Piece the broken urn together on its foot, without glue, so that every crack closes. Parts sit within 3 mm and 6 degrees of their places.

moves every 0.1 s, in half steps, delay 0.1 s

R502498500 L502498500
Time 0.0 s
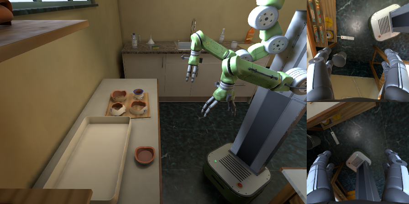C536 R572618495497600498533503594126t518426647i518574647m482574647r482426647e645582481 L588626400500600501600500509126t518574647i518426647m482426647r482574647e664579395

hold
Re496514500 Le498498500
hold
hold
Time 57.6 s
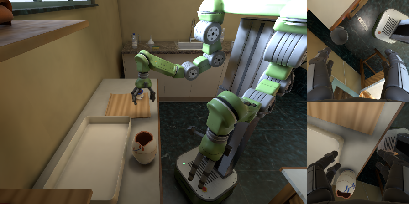C536 R488634442495599488590509543097t518443647i518556646m482556647r482444647e560596467 L551625324500600501567500575126t518574647i518426647m482426647r482574647e607590369

R490516613513442521500
R492516613513442521500
R492516613515444521500
R490518615517446519500
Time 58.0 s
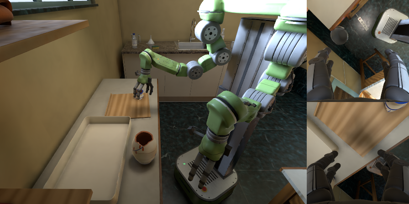C536 R486637466484598492562516577097t518443647i518556646m482556647r482444647e568597472 L551625324500600501567500575126t518574647i518426647m482426647r482574647e607590369

R490518615517448517500e509518510
R491518617519450517500
R491516619519454517500
R489516621519456515500
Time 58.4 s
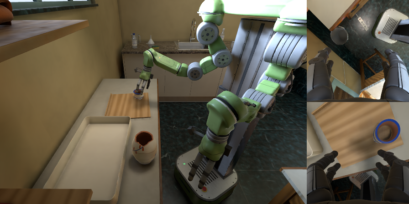C536 R483641490474597496527511595097t518443647i518556646m482556647r482444647e571600474 L551625324500600501567500575126t518574647i518426647m482426647r482574647e607590369

R488524615517462513500
R486528605517468511500
R486532577512478507500
R489530545506486504500
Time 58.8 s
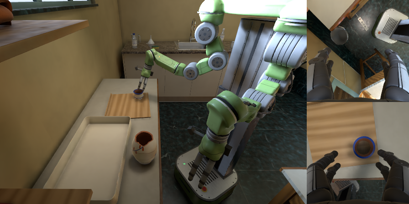C536 R480646513467594499501502600097t518443647i518556646m482556647r482444647e568601478 L551625324500600501567500575126t518574647i518426647m482426647r482574647e607590369

R491524519504494502500
R496514506
hold
R502500498
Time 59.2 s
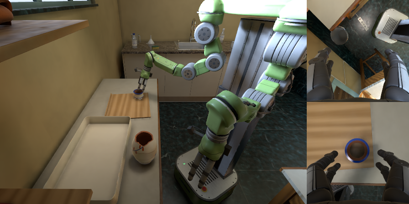C536 R478651517466594499497500600097t518443647i518556646m482556647r482444647e565603480 L551625324500600501567500575126t518574647i518426647m482426647r482574647e607590369

hold
hold
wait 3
R504498498
hold
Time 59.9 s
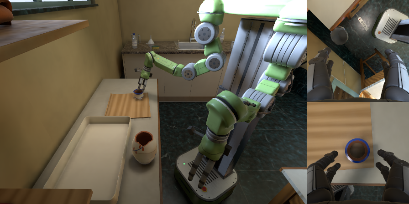C536 R478651517466594499497500600097t518443647i518556646m482556647r482444647e566603480 L551625324500600501567500575126t518574647i518426647m482426647r482574647e607590369

hold
hold
R496516500
R490534499498498500500
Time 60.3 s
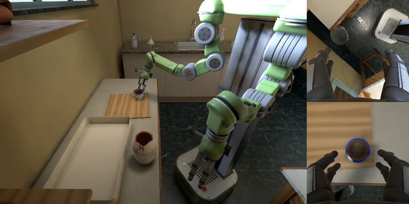C536 R478651517466594499497499600097t518443647i518556646m482556647r482444647e566603480 L551625324500600501567500575126t518574647i518426647m482426647r482574647e607590369

R486550499
R482554499500498502500
R484548499
R488536499t500504499i500497500m500499499r500501499
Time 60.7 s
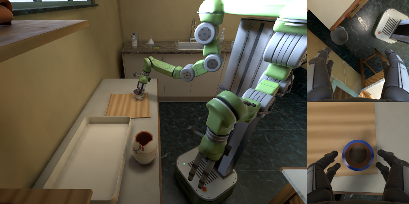C536 R474662516466594498495500600097t518443647i518556646m482556647r482444647e564605481 L551625324500600501567500575126t518574647i518426647m482426647r482574647e607590369

R492524498t500507499i500495500m500496499r500504499
R496518500i500494500m500496500r500504500
R500510500t500503500i500494500m500495500r500505500
Ri500494500m500494500r500506500
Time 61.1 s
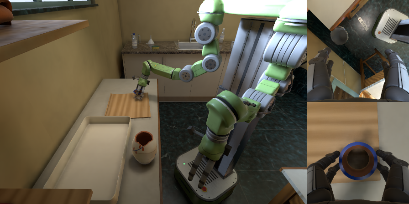C536 R472667516466594498495500600085t518450646i518551646m482553646r482448646e562607481 L551625324500600501567500575126t518574647i518426647m482426647r482574647e607590369

R502498500i500494500
Rt500502500i500494500m500495500r500505500
Rt500503500i500495500m500499500r500501500
Rt500504500i500500501
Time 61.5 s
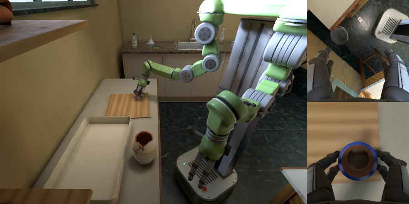C536 R472667516466594498495500600079t518451646i518546646m482548646r482452646e562607481 L551625324500600501567500575126t518574647i518426647m482426647r482574647e607590369

Rt500504500i500501500
Rt500503500r500501500
Rt500499500i500498500m500498500r500502500
Rt500509500i500482499m500481499r500518499
Rt500521498i500466494m500465495r500534495
Rt500530495i500458489m500457490r500544490
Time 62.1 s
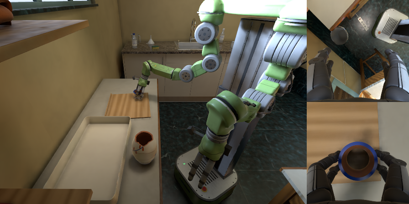C536 R472667516466594498495500600074t518454646i518545647m482547646r482452646e562607481 L551625324500600501567500575126t518574647i518426647m482426647r482574647e607590369

hold
Rt500528494r500544489
R502494500
R502476500
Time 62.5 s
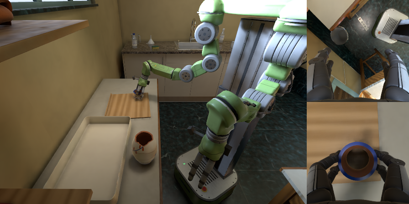C536 R472667516466594498495500600070t519456647i518543647m482545647r482454646e562607481 L551625324500600501567500575126t518574647i518426647m482426647r482574647e607590369

R502452500
R504426494
R505412488
R503422486
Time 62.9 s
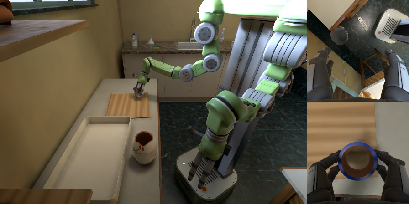C536 R472659516465594498495500600070t519457646i518543647m482545647r482454646e562605481 L551625324500600501567500575126t518574647i518426647m482426647r482574647e607590369

R503448488
R504474492
hold
hold
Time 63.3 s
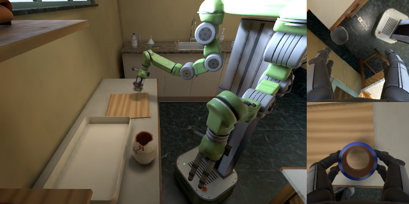C536 R473647513465594499496500600070t519457646i518543647m482545647r482454646e562602480 L551625324500600501567500575126t518574647i518426647m482426647r482574647e607590369

hold
R503490474500502500500
R505484446
R507476413500504500500
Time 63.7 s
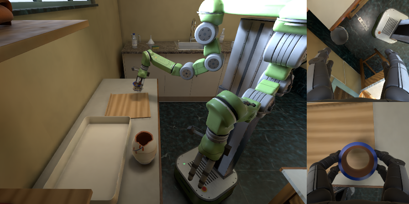C536 R473646512466594498496500600070t519457646i518543647m482545647r482454646e563602480 L551625324500600501567500575126t518574647i518426647m482426647r482574647e607590369

R506472391498506500500
R503468382500508500500
R501470380500510498500
R501470380498510498500
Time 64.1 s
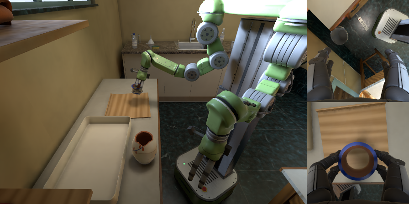C536 R473641491466594500500500600070t519457646i518543647m482545647r482454646e568602475 L551625324500600501567500575126t518574647i518426647m482426647r482574647e607590369

R501468380498510498500
R503468380498510500500
R505468380498510500500
R509468379498510498500
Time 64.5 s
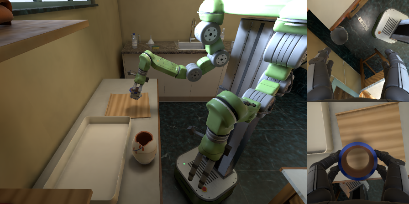C536 R473635465467594503508500600070t519457646i518543647m482545647r482454646e567601471 L551625324500600501567500575126t518574647i518426647m482426647r482574647e607590369

R513468379498510498500
R515468381498512500500
R519468383498512500500i501460489m501458489r501543489
R523470382498512498500i501460489m501459489r501543489
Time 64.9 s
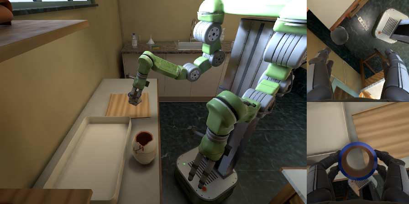C536 R476629440468594506517500599070t519457646i518543647m482545647r482454646e562598465 L551625324500600501567500575126t518574647i518426647m482426647r482574647e607590369

R527472382498510498500i501460490m501459490r501543490
R531474382498510498500i501460490m501459490r501543490
R534478384498510500500i501460489m501459489r501543489
R536482384498510500500i501460489m501458489r501543489
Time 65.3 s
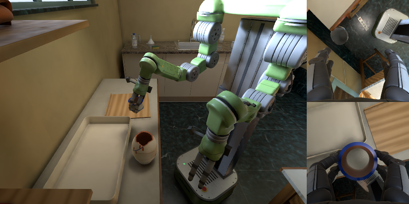C536 R481623415469595508525500597070t519457646i518543647m482545647r482454646e556593454 L551625324500600501567500575126t518574647i518426647m482426647r482574647e607590369

R536486384498510498500i501460489m501458489r501543489
R535492382498508498500i501460490m501459490r501543490
R533498382498506500500i502460490m502459490r501543490
R530510390498506500500i502460489m502459489r502543489
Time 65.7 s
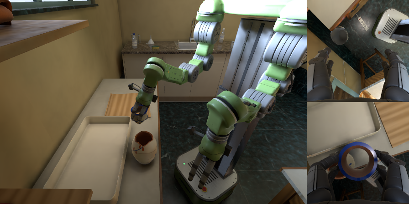C536 R488621390470595510532500595070t519457646i518543647m482545647r482454646e552588440 L551625324500600501567500575126t518574647i518426647m482426647r482574647e607590369

R523520405i502460489m502459489r502543489
R514528437496502500500i502460489m502459489r502543489
R506528472i502460490m502459490r502543490
R502522496i502460490m502459490r502543490
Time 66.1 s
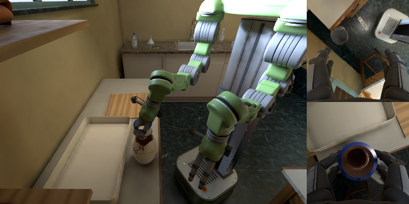C536 R493625370471595511535500593070t519457646i518543647m482545646r482454646e550585426 L551625323500600501567500575126t518574647i518426647m482426647r482574647e607590370

R500512502i502460489m502459489r502543489
Ri502460489m502458489r502543489
Ri502460489m502459489r502543489
Ri502460489m502459489r502543489
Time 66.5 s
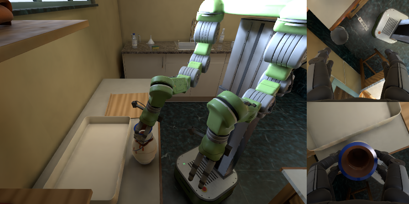C536 R493628368471595510535501594070t519457646i518543647m482545646r482454646e551587426 L551625324500600501567500575126t518574647i518426647m482426647r482574647e607590370

Ri502460489m502459489r502543489
R500498504t499527495i502460490m502459490r502543490
Ri502460489m502459489r502543489
R500498506i502460489m502459489r502543489
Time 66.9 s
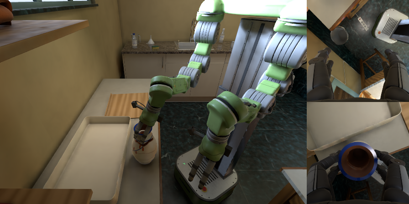C536 R493628368471595510535501594070t519457646i518543647m482545647r482454646e551587426 L551625323500600501567500575126t518574647i518426647m482426647r482574647e607590369

R500498508i502460489m502458489r502543489
Ri502460489m502459489r502543489
Ri502460489m502459489r502543489
Ri502460489m502459489r502543489
Ri502460489m502459489r502543489
R502500502502500500500i502460489m502459489r502543489
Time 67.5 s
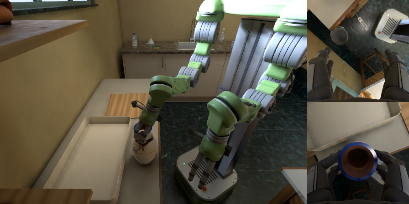C536 R493628369471595510535501594070t519457646i518543647m482545646r482454646e551588427 L551625324500600501567500575126t518574647i518426647m482426647r482574647e607590370

R504508502i502460489m502459489r502543489
R504516502502498500500i502460489m502459489r502543489
R504516502i502460489m502459489r502543489
R502510502i502460489m502459489r502543489
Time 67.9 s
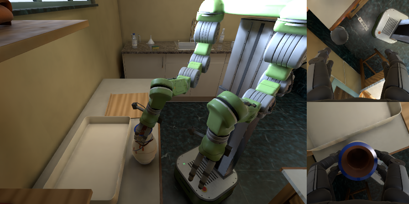C536 R493631369471595511535499594070t519457646i518543647m482545646r482454646e551588426 L551625324500600501567500575126t518574647i518426647m482426647r482574647e607590370

R502504502i503460489m503459489r503543489
R502504504i503460489m503459489r503543489
Ri503460489m503459489r503543489
Ri503460489m503459489r503543489
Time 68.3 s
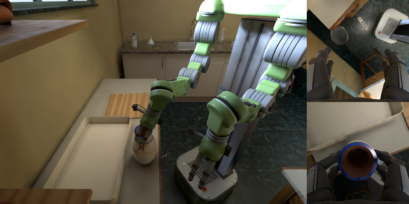C536 R493632369471595511534500594070t519457646i518543647m482545646r482454646e551589427 L551625324500600501567500575126t518574647i518426647m482426647r482574647e607590370

Ri503460489m503459489r503543489
Ri503460489m503459489r503543489
Ri503460489m503459489r503543489
Ri503460489m503459489r503543489
R502498502i503460489m503459489r503543489
Ri503460489m503459489r503543489
Ri503460489m503459489r503543489
Ri503460489m503459489r503543489
Ri503460489m503459489r503543489
Rt499523496i503465492m503464492r503537492
Rt499510499i501485499m501484499r501516499
Rt500499500i500500501m500501500r500500501
Rt500499500i500501500r500499500
Rt500499500i500501500m500501500r500499500
R500500502t500499500i500501500m500501500r500498500
Rt500496500i500504500m500504500r500496500
Rt500489500i500511500m500510500r500490500
Ri500511499m500510500r500492500
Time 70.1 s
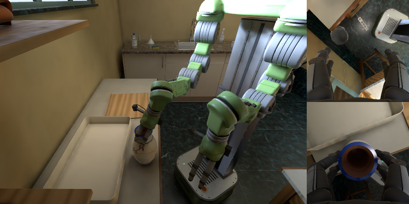C536 R493633369471595511534500594078t519453646i518547647m482549647r482450647e551589426 L551625324500600501567500575126t518574647i518426647m482426647r482574647e607590369

Rt500494500i500507499m500505500r500496500
R502498502
hold
hold
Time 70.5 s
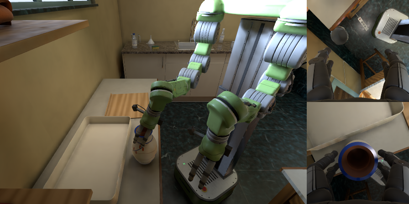C536 R493633369471595511534500594097t519444647i518557646m482557647r482443647e551589426 L551625324500600501567500575126t518574647i518426647m482426647r482574647e607590369

hold
R508472500i500499500
R518444499
R529418514
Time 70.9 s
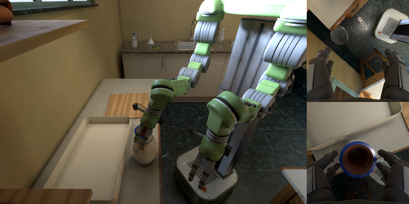C536 R494629368471595511535500594097t519444647i518557646m482557647r482443647e551588426 L551625324500600501567500575126t518574647i518426647m482426647r482574647e607590369

R536414540
R535440580
R529474615
R523494631
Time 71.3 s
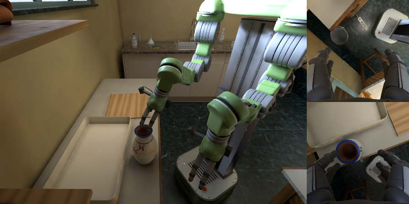C536 R501615379470595510534501594097t519444647i518556646m482557647r482443647e555583432 L551625323500600501567500575126t518574647i518426647m482426647r482574647e607590369

R521498623
R518500597
R512500565504502500500
R506500534
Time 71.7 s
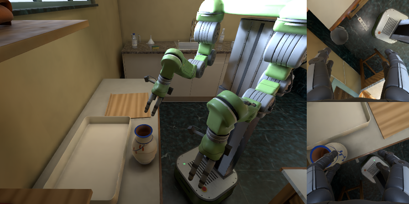C536 R505614401470595510534501594097t519444647i518556646m482557647r482443647e564586451 L551625324500600501567500575126t518574647i518426647m482426647r482574647e607590369

hold
hold
hold
hold
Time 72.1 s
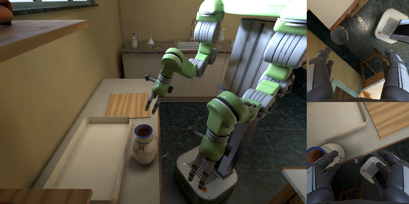C536 R505615404470595511535499594097t519444647i518556646m482557647r482443647e565586454 L551625323500600501567500575126t518574647i518426647m482426647r482574647e607590369

hold
hold
hold
hold
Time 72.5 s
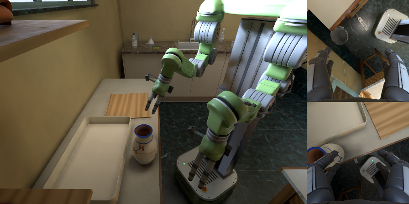C536 R505615404470595512535499594097t519444647i518556646m482557647r482443647e565586454 L551625324500600501567500575126t518574647i518426647m482426647r482574647e607590369

hold
hold
hold
hold
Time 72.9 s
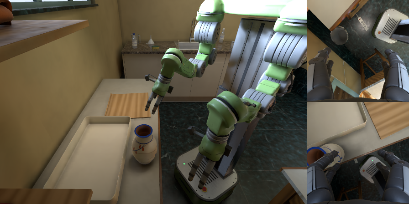C536 R505615404470595512535499594097t519444647i518556646m482557647r482443647e565586454 L551625324500600501567500575126t518574647i518426647m482426647r482574647e607590369

hold
hold
hold
hold
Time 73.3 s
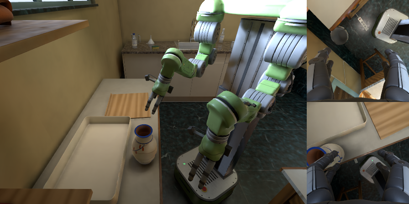C536 R505615404470595512535499594097t519444647i518556646m482557647r482443647e565586454 L551625324500600501567500575126t518574647i518426647m482426647r482574647e607590369

done
